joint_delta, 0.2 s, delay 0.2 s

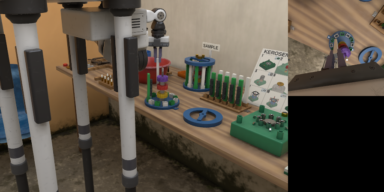R joints -93 103 82 112 74 92 -62, 607 256 217, 1 -1 -100, 66 -75 1, 11. Torso joints 646. Base. Camera -345 -803 558, 59 73 -35, 78 -63 0

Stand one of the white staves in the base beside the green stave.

R418467507582527494620489
